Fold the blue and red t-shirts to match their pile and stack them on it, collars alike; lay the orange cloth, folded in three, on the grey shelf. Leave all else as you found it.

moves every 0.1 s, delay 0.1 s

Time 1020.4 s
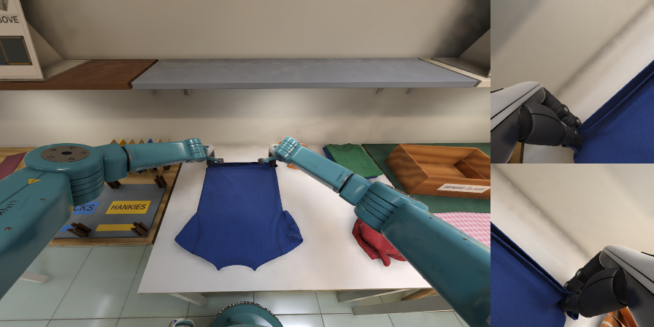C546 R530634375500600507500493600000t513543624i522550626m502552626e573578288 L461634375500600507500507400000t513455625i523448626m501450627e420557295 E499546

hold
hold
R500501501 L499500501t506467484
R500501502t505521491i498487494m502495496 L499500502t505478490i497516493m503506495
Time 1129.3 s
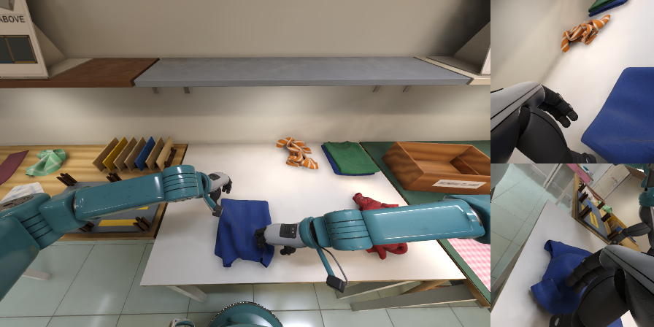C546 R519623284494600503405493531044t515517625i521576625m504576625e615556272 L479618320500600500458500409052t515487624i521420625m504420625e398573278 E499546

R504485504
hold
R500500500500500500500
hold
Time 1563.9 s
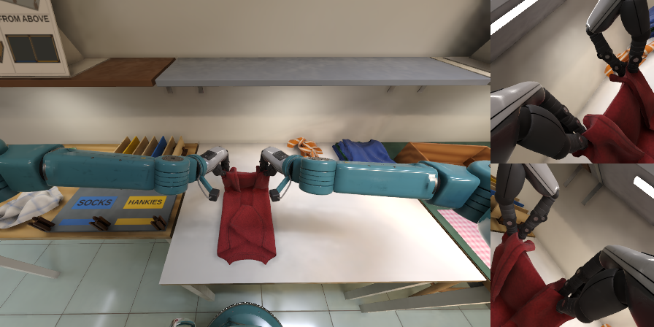C546 R516601335485594532462465585000t516537625i522552626m505551626e604557282 L482601335515593532460536416000t516462625i522449626m504450625e395546286 E500546

R501502478503496501500 L500502478503503498500e492505493
R501503476503496501500 L500503476503503498500
R501503475503496502500 L500503476503504499500
R501504476503497502500 L500505476503504499500
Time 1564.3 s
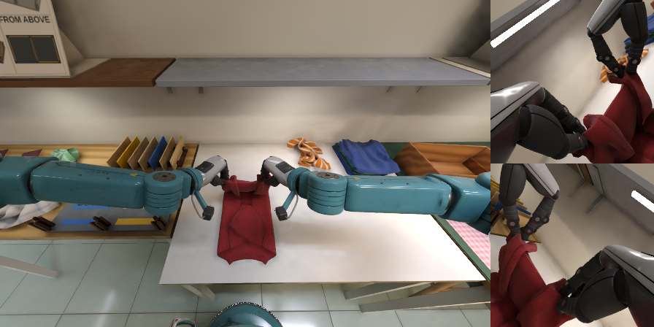C546 R516602325482592536458460581000t516537625i522552626m505551626e608561277 L482602326519592535457540419000t516462625i522449626m504450625e391549283 E500546

R501505477503497502500 L500505477503504498500
R501506477503496502500 L500506477503503498500
R501507477503496501500e508507489 L500507477503503498500e495510493
R501510478503497501500e506507490 L500510477502503499500
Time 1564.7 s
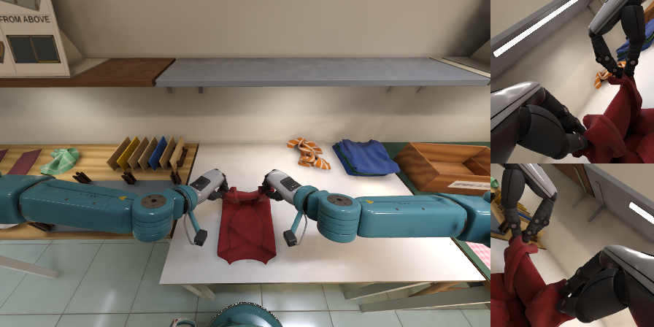C546 R516604315478589539455455577000t516537625i522552626m505551626e611564272 L482604316523589539454545423000t516462625i522449626m504450625e388554279 E500546

R501512479502497502500 L500512479502503499500
R501514480502497502500 L500514481502503498500
R500515481502498501500 L500515481502503498500
R500517482502498501500 L500517482502503499500
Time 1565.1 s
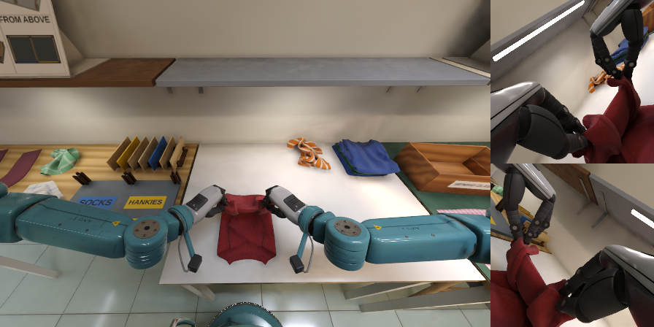C546 R516610307474587541453451574000t516537625i522552626m505551626e613569266 L482610307527587540452549427000t516462625i522449626m504450625e386560275 E500546

R501517483502497501500 L500518483502502499500
R501518484502497501500 L500518484502502499500
R501518485502498502500 L500518485502503499500e499513492
R501519485502498502500 L500519485502503499500e500512493
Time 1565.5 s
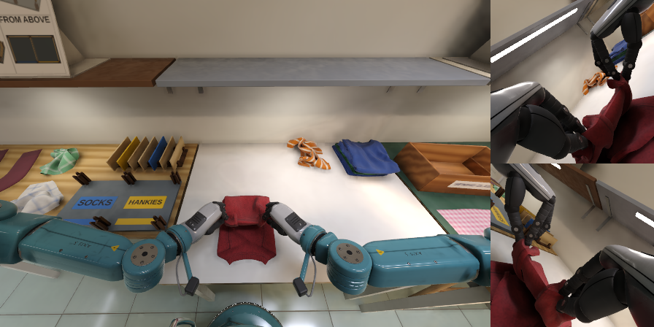C546 R516617300471585543452448570000t516537625i522552626m505551625e615575260 L482617300530586542450551430000t516462625i522449626m504450625e386567271 E500546

R501519486502497501500 L500519485502502498500e500513492
R501520487502497501500 L500520486502502498500
R501520488501497502500e501507491 L501520488502503498500
R501517490501498502500e500505494 L501516491
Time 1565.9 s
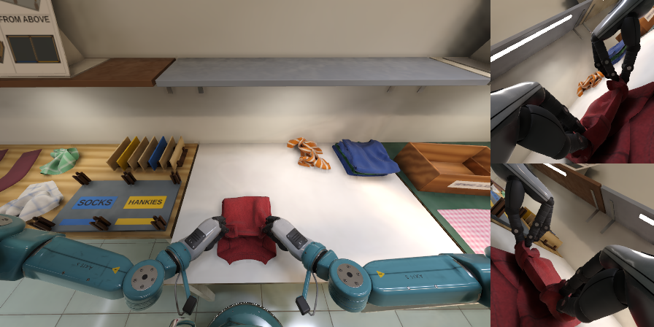C546 R517626294467584544450445567000t516538625i522552626m505551625e615578255 L483626294534584543449555434000t516462625i522449626m504450625e386573268 E500546

R501511494501499501500 L500511494501502499500
R500505497 L500506497
hold
R500501500
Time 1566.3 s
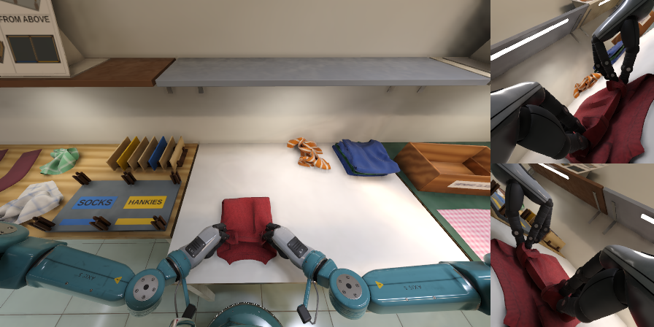C546 R517629292466583544450444566000t516538625i522552626m505551625e615579254 L483629293535583544448556435000t516462625i522449626m504450625e386575267 E500546

hold
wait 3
L500500501
hold
hold
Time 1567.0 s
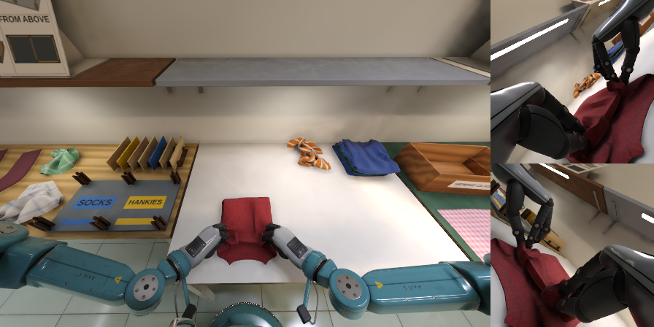C546 R517629292466583544450444566000t516538625i522552626m505551625e615579254 L483629293535583544448556435000t516462625i522449626m504450625e386574267 E500546

hold
R500499501499499499500t502528487i497482491m500492495 L500499501499500501500t502472487i497519491m500506496
R501499502498499498500t500509495i498499497m499506499 L500498501498500502500t500491495i499502498m500493499
R501499502497500498500t499486500i499516501m499519501 L500498502497500502500t499515500i499481500m500480501
R500499502497500498500t499477500i500523499m500522500 L499499502497500502500t499524500i500476500m500475500
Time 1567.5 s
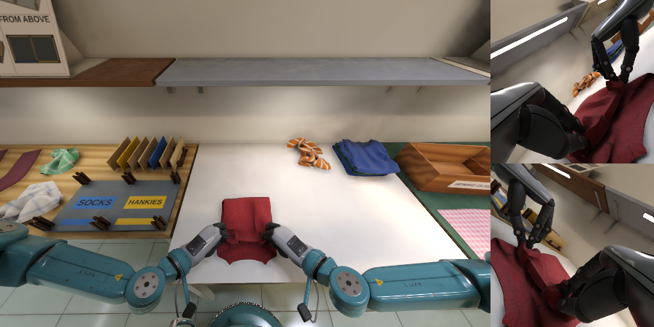C546 R517629293467584542448446567001t516538624i521555626m504554625e615578255 L483628293534584542447554434000t516461624i522447626m504447625e386573268 E500546

R500498502498500498500t499474500i500523499m501519500 L499499502497500503500t500527500i499476499m500479500
R500498502498500498500t500486500i500514499m501512499 L499499502t500514500m500488500
R501498502497500498500i500505500m500506500 L500498502498500502500t500504500
R501499502497500498500 L500498503497500502500
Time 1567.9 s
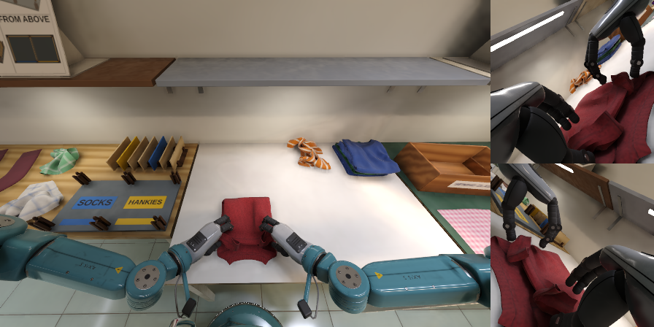C546 R517628294470587539447451569047t515515624i521578625m505576625e615577257 L482628294531587539446550432048t515485624i521423625m504423625e386571269 E500546

R501499502497500497500t500501500 L500499503497500502500
R500499502497500497500 L499499502497500502500t500499500i501500501
R500498502497500498500 L499499502497500503500
R500498502497500498500 L499498502497500503500
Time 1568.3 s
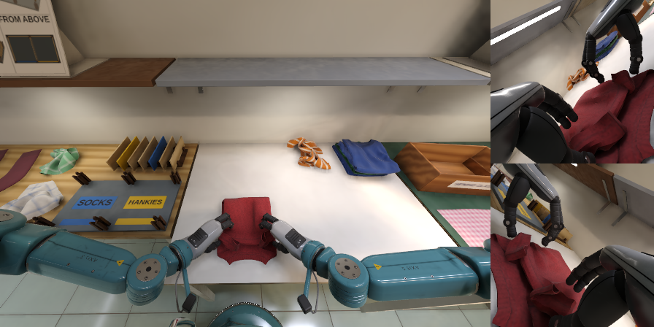C546 R518628294473590535445456571047t515516624i521578625m504578625e615575259 L482627295528590535444545430048t515484624i521422625m504422626e387569271 E500546

R501499503498500498500 L500498502497500502500i500501500
R500499502498500498500 L500499502498500502500
R500499502497500498500 L500499502498500502500
R500499502497500498500 L499499502497500502500
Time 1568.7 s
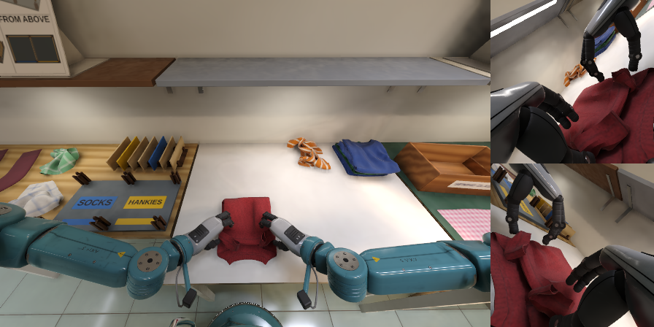C546 R518627295476592532444460573047t515516624i521578625m504578625e615574261 L482627296525592531443540428047t515484624i521422626m504422626e387567273 E500546

hold
hold
L500500500
hold
R501500500
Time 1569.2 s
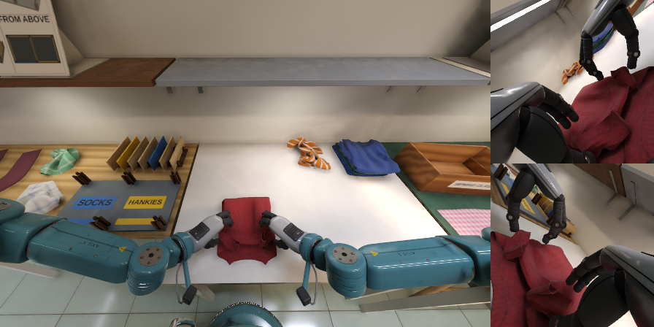C546 R518627295477593530443462573047t515516624i521578625m504578625e614573262 L482627296524593529442537428047t515484624i521422626m504422626e387567273 E500546

R502501502498500499500 L499501502499500501500
R503503504497499497500 L497503504497501503500
R504504505495497496500 L496505505495503504500
R505505504494496495500 L495505503494504505500e501484508
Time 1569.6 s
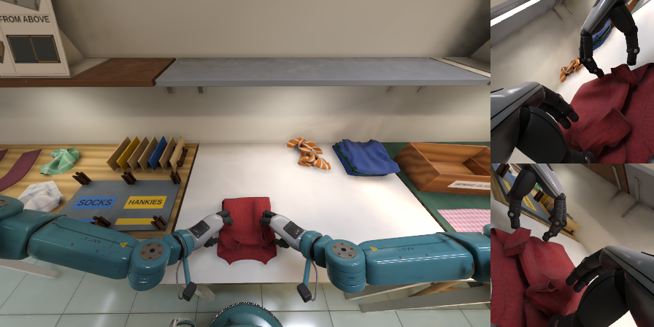C546 R519628297480595525441468574047t515516624i521578625m504578625e615571264 L480628297521595525439532427047t515484624i521422626m504422626e387564274 E500546

R506504501493496494500 L494504500493504506500
R505503497493495494500 L495503497493505506500
R504502493495495496500 L497502494495505504500
R503500490497494497500 L497500491496506503500
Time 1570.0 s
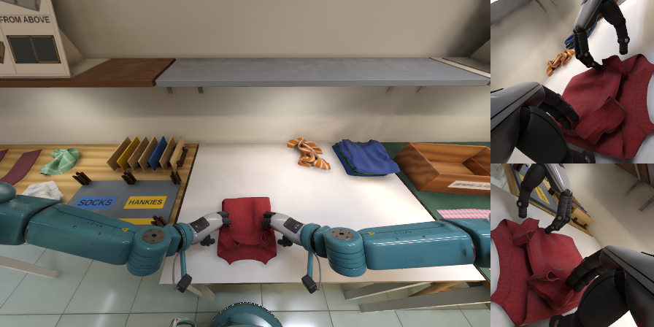C546 R522630295486598515434479572047t515516624i521578625m504578625e615566267 L478630296515598515432521429047t515484624i521422626m504422626e388558277 E500546

R502499488497494497500 L498499489497506503500
R501499489498494498500 L498499488498506502500
R502500489498494498500 L499499488498507502500
R502499489498493498500 L498499489499507502500
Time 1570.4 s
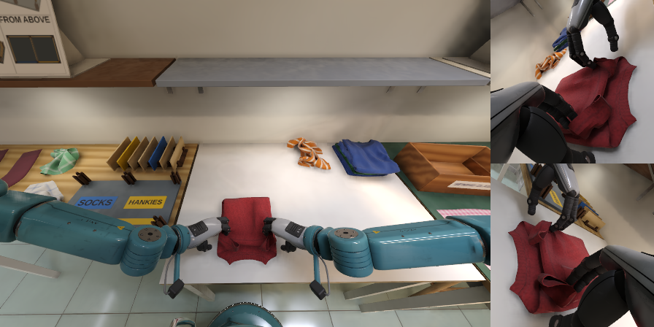C546 R523630290488599511427484566047t515516624i521578625m504578625e616564267 L477630291512599511425516436047t515484624i521422626m504422626e387555277 E500546

R501498489498493498500 L498499489499506502500e496499496
R501499488499494499500 L499499488498506501500e495501495
R501500488499494499500 L500500488498506501500
R501500488498494498500e500494503 L499500489499506502500
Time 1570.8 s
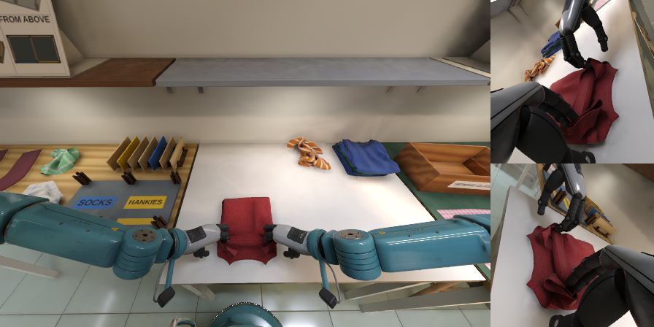C546 R523629285489599508420486559047t515516624i521578625m504578625e617561266 L477629285511599508419513443047t515484624i521422626m504422626e385554276 E500546

R500500489498495498500e499493505 L499500489499505502500
R500501489499495498500 L499501489499505502500e499500499
R500502489499494498500 L500502488499506502500e498503498
R501502488499494498500 L500502488499506502500e498503498
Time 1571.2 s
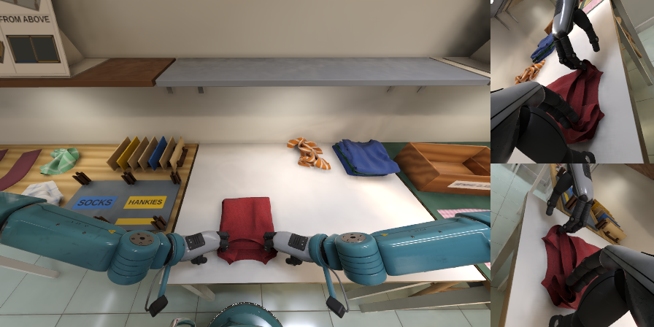C546 R523630280492599505415490552047t515516624i521578625m504578625e617559268 L476629281509599506414510449047t515484624i521422626m504422626e385554276 E500546

R501501489499494499500 L500501489499506501500e498502497
R501500490500495500500 L499500490499505500500e497501496
R500498492500496500500 L499498492499504500500e496500496
R500497494500497500500 L500497495500503500500e497501496
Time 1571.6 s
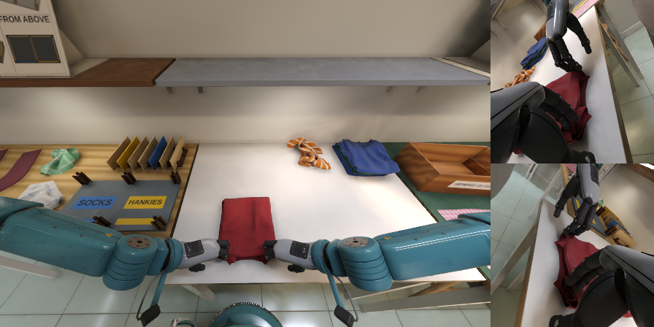C546 R524630276492600504412491546047t515516624i521578625m504578625e617558267 L476629276508600504411509456047t515484624i521422626m504422626e383555274 E500546

L500498498e498500498
Le499501499
L500500500
hold
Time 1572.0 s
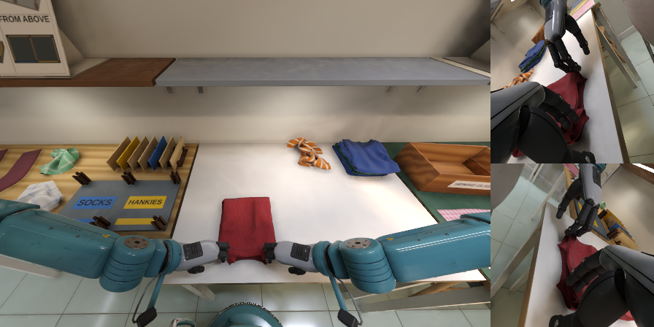C546 R524629275492600504411491545047t515516624i521578625m504578625e618558267 L476629275508600504410509457047t515484624i521422626m504422626e383555274 E500546

R501500500500499500500t500498500i500502500m500502500 L499499500500501500500t500502500i500498500m500498500
R505498501500497500500 L495498501500503500500
R509495504500495500500 L491495504500505499500e490490490
R510488512 L490488512e489484490
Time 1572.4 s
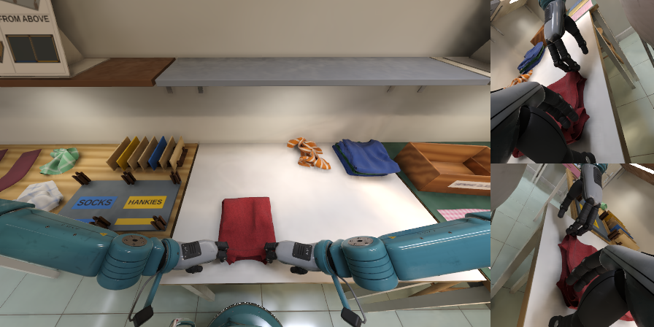C546 R525628276492600504409491541050t515514624i521579625m504580625e619555266 L474628276509600504408509461050t515486624i521421626m504420626e381553272 E500546

R509482521500500500500 L491483521500500500500e494478497
R506482527499506499500 L495482527499494502500
R501484530498511498500 L499484529499489503500
R497487529498513497500 L503487528499486503500
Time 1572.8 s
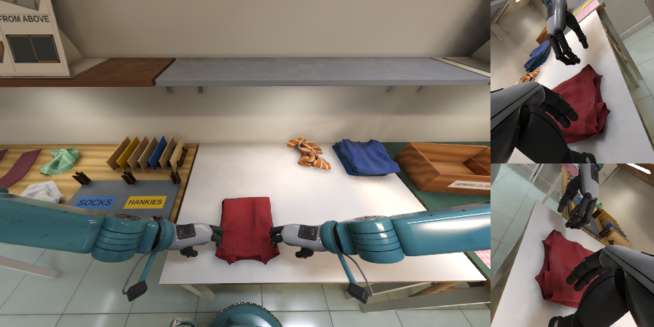C546 R528621286493600503412492548050t515514624i521579625m504580625e620546268 L472620287507600503411507454050t515486624i521421626m504420626e380545272 E500546

R494490526499514497500 L505490526498486503500
R492493524499514497500 L508493524498486502500
R491494523499514498500 L510494523499486502500
R490495522499514498500e482498519 L510496523499486502500
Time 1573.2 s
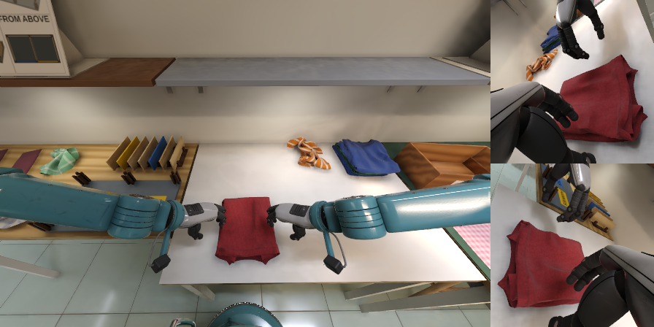C546 R525617297498600502424497565050t515514624i521579625m504580625e614546275 L475617297502600502423503436050t515486624i521421626m504420626e386544279 E500546

R490497522498514498500 L510497522498487502500
R491499523498513498500 L509498523498487502500
R492500523498513498500 L508500524498486502500e520497515
R493502523498514498500 L507502523498486502500
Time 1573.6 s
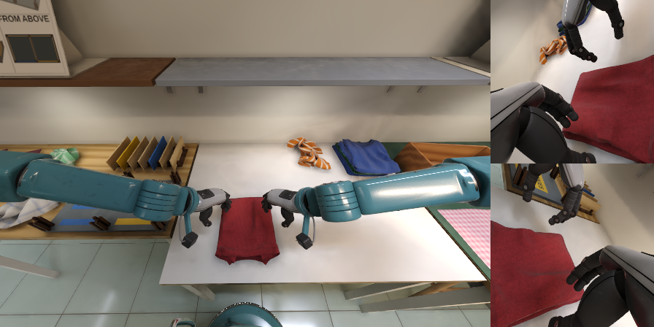C546 R522617306501600498438502579050t515514624i521579625m504580625e606545282 L478617307499600498437498422050t515486624i521421626m504420626e394543286 E500546

R493503523498514498500 L507502523498487502500
R493504523497513498500 L506504523497487502500
R493505525497513498500 L506506525497487502500
R494509528496512498500 L506509528496488502500
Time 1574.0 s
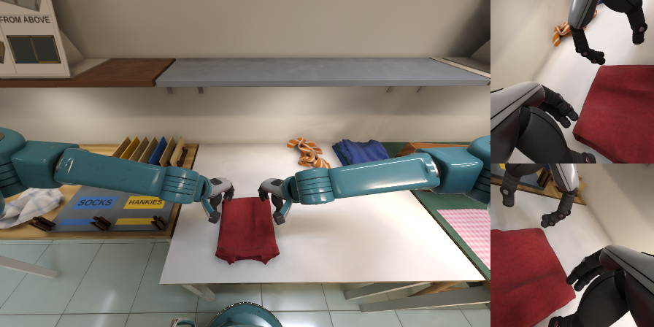C546 R519619317503600493456507589050t515514624i521579625m504580625e598547288 L481618317497600493454493411050t515486624i521421626m504420626e402544291 E500546

R495513529495511498500e479502512 L505513529496489503500
R497514523496507498500 L504514523496492502500
R499512515498504499500 L502512514e512503505
R499507506 L501506506499499500500
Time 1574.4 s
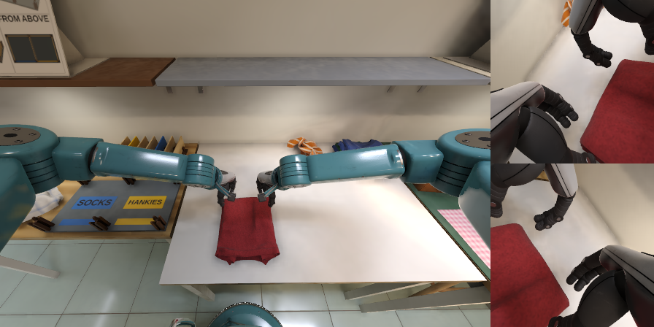C546 R517624326504599487467514593050t515514624i521579625m504580625e591548291 L483624326495599487465486407050t515486624i521421626m504420626e409546294 E500546

L500502502
hold
hold
R500503501 L501503499
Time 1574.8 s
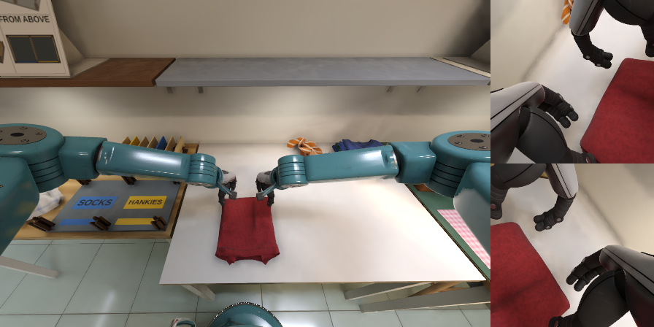C546 R517624326504599487467514593050t515514624i521579625m504580625e590549292 L483624327495599487465486407050t515486624i521421626m504420626e410546294 E500546

R499507502 L502507499
R498511503 L503511499
R498514502 L503514499
R498515501 L502515499
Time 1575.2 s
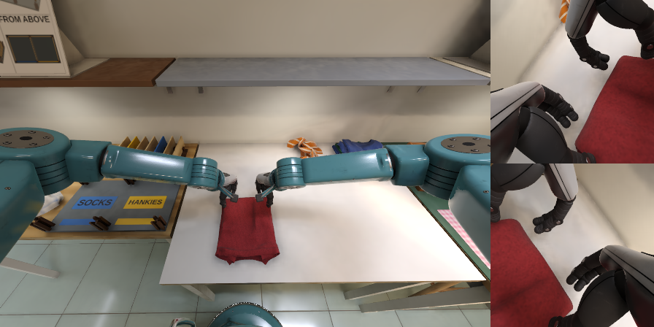C546 R517629328504599487467514593051t515514624i521579625m504580625e589551292 L484629327495599487465486407050t515486624i521421626m504420626e411549294 E500546

R499515500 L501515498
R500512500 L500512498
R500508499 L500508499
R500504499
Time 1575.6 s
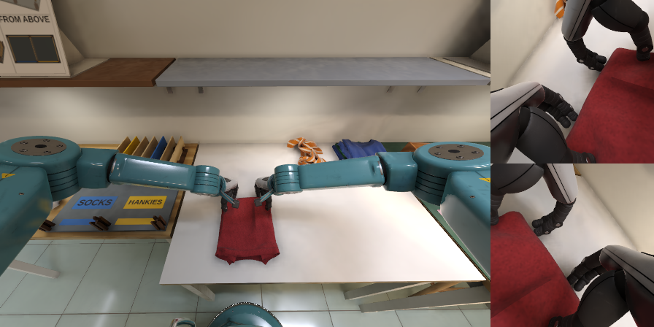C546 R516634327504599487467514593051t515514624i521579625m504580625e588555292 L484634326495599487465486407050t515486624i521421626m504420626e412553294 E500546

L501502500
hold
L500500500
Rt500503500i500497500m500497500 Lt500497500i500503500m500503500
R500500499t500505500i500495500m500495500 L499500499t500495500i500505500m500505500
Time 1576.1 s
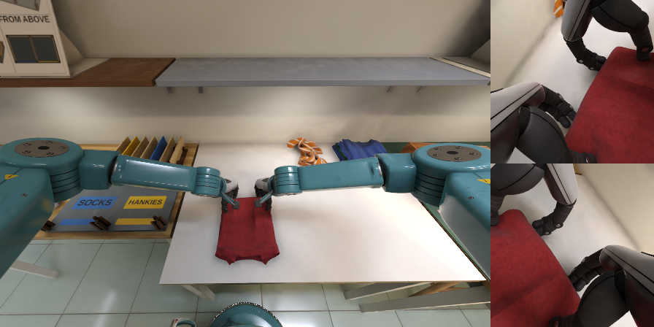C546 R516634327504599487467514593050t515514624i521579625m504579625e588555292 L484634326495599487465486407050t515486624i521421626m504421626e412553294 E500546

R501500498t500505500i500495500m500495500 L499500498t500495500i500505500m500505500
R501500497t500504500i500495500m500495500 L499500497t500495500i500505500m500505500
R501500497t500504500i500495500m500495500 L499500497t500496500i500506500m500505500
R501500498t500504500i500495500m500495500 L499500498t500496500i500506500m500506500
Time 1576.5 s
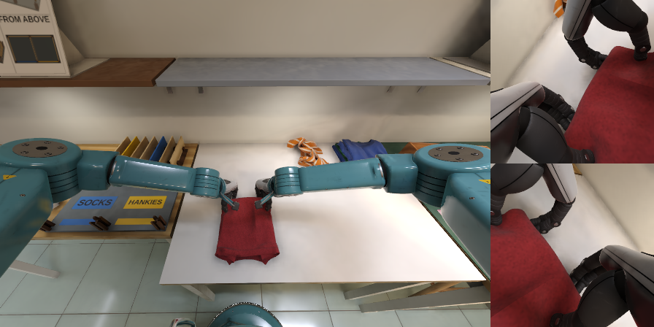C546 R517634326504599487467513593039t515519624i521573625m504573625e589555291 L484634325495599487465486407038t516480624i521427626m504427626e412553294 E500546

R501501498t500504500i500495500m500495500 L499500498t500496500i500506500m500506500
R501501497t500504500i500494500m500495500 L499500497t500496500i500506500m500506500
R501500497t500504500i500494500m500495500 L499501497t499496500i500506500m500506500
R501500497t500504500i500494500m500495500 L499501497t499496500i500506500m500506500
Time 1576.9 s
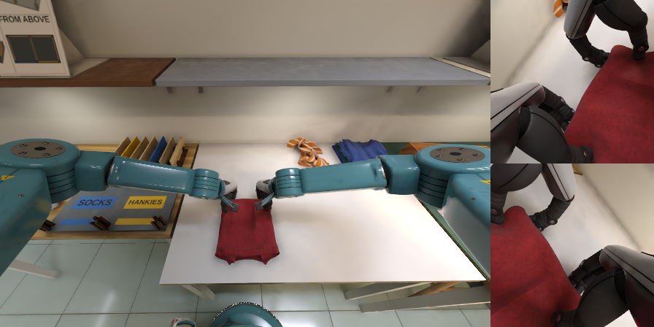C546 R517634325504599487467514593028t515523624i521566626m504567625e589555291 L484634324495599487465486407027t516476624i521434626m504434626e411553294 E500546

R501500497t500504500i500494500m500495500 L499500497t500495500i500507500m500506500
R501500497t500504500i500494500m500495500 L498500497t500495500i500507500m500506500
R501501498t500504500i500494500m500495500 Lt500495500i500507500m500506500
R501501498t500505500i500493500m500495500 L499501498t500494499i500508499m500506499
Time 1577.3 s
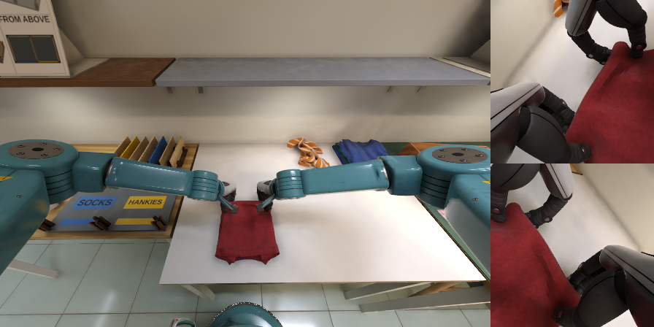C546 R517634324504599487467514593019t516527624i521561626m504561625e590555291 L483634323495599487465486407016t516472625i522441626m504441626e410553293 E500546

R501500497t500505500i500493499m500495500 L499501497t500494500i500508499m500506499
R501500497t499505500i500492499m500494500 L499500497t500494500i500509499m500506500
R501501497t499506500i500492499m500494500 L499500497t499494500i499508499m500505500
R502501498t499506500i500493499m500494500 Li499504498m500506499
